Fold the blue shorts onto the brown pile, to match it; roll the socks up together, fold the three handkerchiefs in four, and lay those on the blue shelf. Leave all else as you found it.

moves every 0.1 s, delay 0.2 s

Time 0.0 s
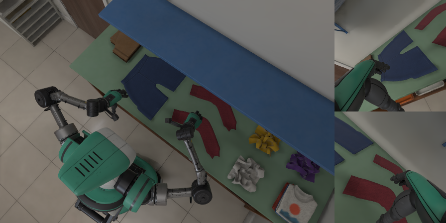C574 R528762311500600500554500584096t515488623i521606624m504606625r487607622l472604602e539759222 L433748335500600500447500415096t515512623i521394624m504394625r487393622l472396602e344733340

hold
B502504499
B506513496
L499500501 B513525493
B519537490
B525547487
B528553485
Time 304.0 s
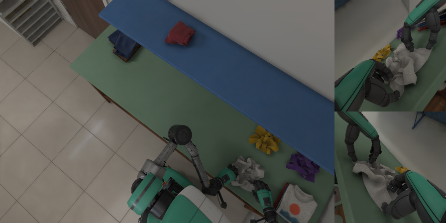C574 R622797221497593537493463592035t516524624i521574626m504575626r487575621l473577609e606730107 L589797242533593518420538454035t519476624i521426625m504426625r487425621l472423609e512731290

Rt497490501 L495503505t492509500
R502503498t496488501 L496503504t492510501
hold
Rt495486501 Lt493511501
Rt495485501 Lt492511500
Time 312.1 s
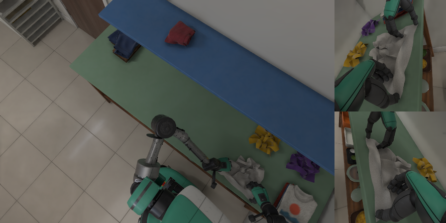C574 R617799216500600501486499599055t523505625i521575626m504575625r487575621l472577609e612727112 L578799251501600500400501500039t516480625i520426625m504427625r487425621l472423609e493709296

R500503500t494512499i501499500 Lm500498501
Rt495512499 Lt499498500
Rt495511499
Rt497509499 Lm499497501
Rt498508499
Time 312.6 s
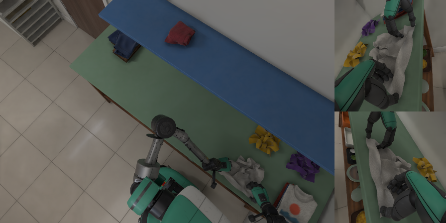C574 R617799216500600500486500599043t516517625i521574626m504575625r487575621l472577609e612727113 L578799251501600500400501500039t515480624i521426625m504426625r487425621l472423609e493710296

Li500499500
Lm500497501
Rt500502499 Lt500499500
Rt501503500i500498500m500499500r500499500l500498500 Lt500498500m500499501r500501500l500502500
Rt501504500i500495500m500495500r500495500l500494500 Lt500495500i500504500m500504500r500505500l500505500
Rt501502501 Ll500506500
Rt501503501i500494500m500495500r500495500l500494500 Li500504500m500505500r500505500l500505500
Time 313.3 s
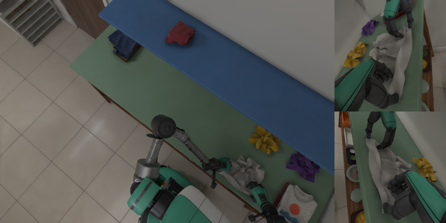C574 R617799216500600501486499599034t514525624i521573625m504573625r487575621l472576609e612727113 L578799251501600500400501500039t515480624i521426625m504426625r487426621l472424609e493709296

Rt501504500i500494500m500495500r500495500l500495500 Lt500499500i500504500r500505500l500505500
Rt501505500i500494500m500495500r500495500l500495500 L500502500i500504500m500505500r500505500l500505500
Rt501505500i500493500m500495500r500495500l500495500 Li500504500m500505500r500505500l500505500
Rt501506500i500492499m500495500r500495500l500495500 L500503500i500505500m500505500r500505500l500505500
Rt501502499i500497499m500495500r500495500l500495500 Li500505500m500501500r500505500l500505500
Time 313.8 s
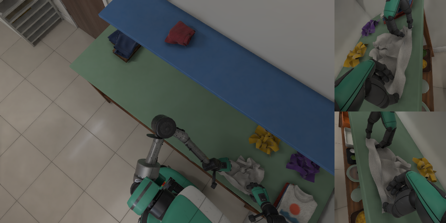C574 R617799216500600501486499599026t514526625i521569626m504565625r487566621l472567609e612727113 L578799251501600500400501501034t515480625i521432625m504430625r487434621l472433609e493709296

R500503499m500495500r500495500l500496500 Li500505500r500505500l500505500
Rm500495500r500495500l500495500 Li500505500r500505500l500505500
Rm500495500r500495500l500496500 Li500506500r500505500l500505500
Rm500495500r500495500l501495500 Lt500494499i500503499m500501499r500499500l500498500
R500503499t501510498i499495499m500497499r500499500l501500500 Lt502477495i499512496m501506498r500498500l500497500
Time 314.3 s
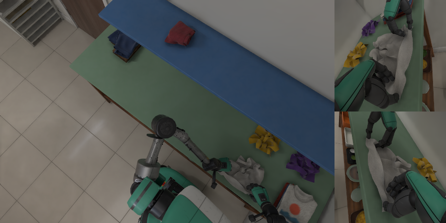C574 R617799216500600501486499599019t514528624i522565625m504558626r487557622l472558609e612727113 L578798251501600500400501500031t515480625i521436626m504431625r487443622l472442609e493710296

Rt503526492i499486496m500493497l500501500 Lt503464487i499520492m501511496
Rt505537483i499479492m500489494r501500500l500501500 Lt504462483i499523490m501512496l501500500
Rt504531484i499482493m500489495r500498500l500499500 Lt503475487i499518492m500509497r500503500l501503500
Ri499483493l500498500 L499502500m500506499l500504500
R500503499t504527485i499482493m501489495r500498500l500497500 Lt504481490i497520492m500506499r500504500l500504500
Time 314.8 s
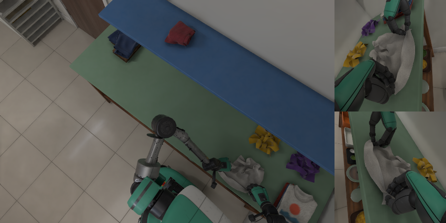C574 R617799216500600501486499599000t516543620i521558624m503555624r488555622l472558609e612727113 L578799251501600500400501500000t515453618i523445623m505443622r487442622l473440609e493710296

Rt505527485m502488495r500497500l500497500 L499503502t505480489i499521491m500506499r500504500l500504500
Rt505528484i500481492m502487495 L500503503500499501500t506479489i500522491m501507499
Ri500480492r500498500l500498500 Lt506477488i500523490m501508498r500503500l500503500
Rt504529484m502487495r500498500 L499504500t505476487i498523490r500503500l500503500
Rm502486494l500498500 Lt505475486i497524489m500509496r500503500l500503500
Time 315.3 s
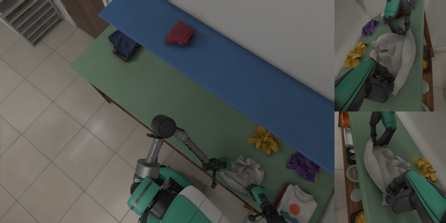C574 R617799216500600501486499599000t517543621i523558624m503554625r487552622l472554609e612727113 L578799251501600500400501500000t515454619i522446625m504444623r487447622l472445609e493710296

Rt501530483r500498500 L499503501r500503500
Rt501530483 Lt505474485i498525489m501509496l500502500
R498503498 Lt505473485m501509496r500502500
Li497525488m501509496l500502500
Rm498485493l500499500 L499503500t506472484i497526488m501510496r500502500l500502500
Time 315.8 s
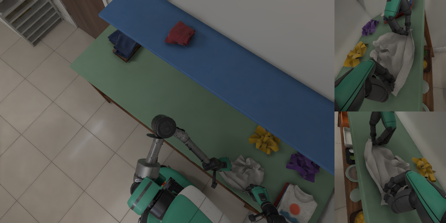C574 R617799216501600501486499599000t520543621i530556624m507554626r488549622l472552609e612727113 L578799251501600499400501500000t515454620i522447626m504446624r487451622l472449609e493710296

L499503500t506471483m501510495
Li497527487
Rt502528483i490481492m503488494r500499500l500499500 Lm500511495
Rm503489495r500499500 Lt506470482m500511494
Rr500499500
Rt502528483i491480491m503488494r500499500l501499500 Li496527486
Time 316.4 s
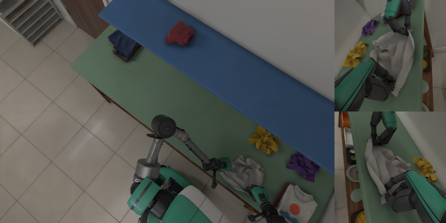C574 R616799216500600501486499599000t518547620i529556625m502550624r488549622l472550609e612727113 L578799251501600500400501500000t515455621i522447626m504447625r487453622l472451609e493710296

Rr500499500
hold
Rt500529483
Rt500529483
hold
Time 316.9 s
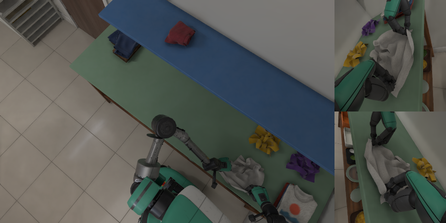C574 R617799216501600501486499599000t521547621i531556625m508551626r488547622l473549609e612727113 L578799251501600500400501500000t515454621i522447626m503448624r487453622l472451609e493709296

hold
R499501499 L499499500
R499497499 L499496500
R499494499 L499494500t505470482
R500492499 L499492500
R501492500 L499491501
R501492500 L500492501
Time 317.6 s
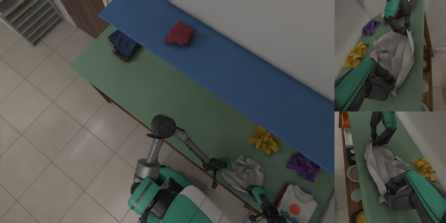C574 R616797216500600501486499599000t521547621i531556625m508551626r488547622l473549609e611726112 L578796251500600500400500500000t515454621i523447626m503448624r487453622l472451609e493708296

L500495500
hold
hold
hold
R501493501500501500500 L500494501500499500500
R501485502499502501500 L500486502499498500500
